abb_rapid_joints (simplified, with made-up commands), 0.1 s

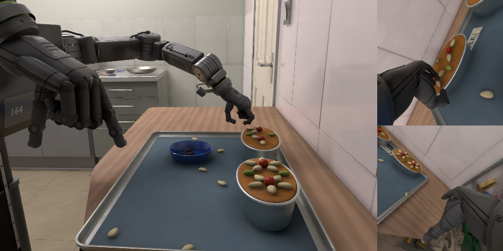R joints 117 88 -95 132 83 -76 39, 418 -309 1166, 0 0 -100, 99 13 0, 61, tips 12 -11 103, 13 89 104, 5 36 62, -8 33 55, -18 33 50. L joints 96 61 -107 101 59 -50 34, 583 308 1012, 6 21 -98, -96 27 0, 13, tips 14 -22 91, 14 -57 92, 5 -37 62, -8 -34 54, -18 -32 48. Torso joints 782. Base. Camera 607 -600 1273, -19 94 -28, 98 19 -2
T_ROB_R: MoveAbsJ [116.9,87.8,-95.1,131.9,82.7,-75.9,38.7], v10, fine, tool0;
T_ROB_R: g_MoveTo 60.8;
T_ROB_R: Set_thumb [12.5,-10.6,103.1];
T_ROB_R: Set_index [13.1,89.1,103.8];
T_ROB_R: Set_middle [5.2,36.3,62.0];
T_ROB_R: Set_ring [-8.2,33.2,55.1];
T_ROB_R: Set_little [-18.1,33.1,49.6];
T_ROB_L: MoveAbsJ [96.0,61.3,-107.5,101.1,58.8,-50.2,34.3], v10, fine, tool0;
T_ROB_L: g_MoveTo 12.7;
T_ROB_L: Set_thumb [14.1,-21.7,91.0];
T_ROB_L: Set_index [14.2,-57.0,91.6];
T_ROB_L: Set_middle [5.4,-36.8,61.7];
T_ROB_L: Set_ring [-8.4,-34.1,54.2];
T_ROB_L: Set_little [-17.7,-32.4,48.5];
Set_torso [781.9];
Set_base [0.0,0.0,0.0];

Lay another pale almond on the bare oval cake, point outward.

T_ROB_R: MoveAbsJ [117.0,87.6,-95.0,131.8,82.8,-76.0,38.7], v10, fine, tool0;
T_ROB_R: g_MoveTo 60.7;
T_ROB_R: Set_thumb [12.5,-10.1,103.5];
T_ROB_R: Set_index [13.3,88.5,103.9];
T_ROB_R: Set_middle [5.2,36.3,62.2];
T_ROB_R: Set_little [-18.3,33.1,49.2];
T_ROB_L: MoveAbsJ [96.1,65.8,-111.6,111.8,51.0,-44.6,23.3], v500, fine, tool0;
T_ROB_L: g_MoveTo 13.1;
T_ROB_L: Set_thumb [14.2,-21.3,91.0];
T_ROB_L: Set_index [13.8,-57.2,91.5];
T_ROB_L: Set_middle [5.5,-36.8,62.0];
T_ROB_L: Set_ring [-8.4,-34.1,54.7];
T_ROB_L: Set_little [-17.7,-32.4,49.5];
Set_torso [780.7];
Set_base [-0.2,-0.1,0.0];
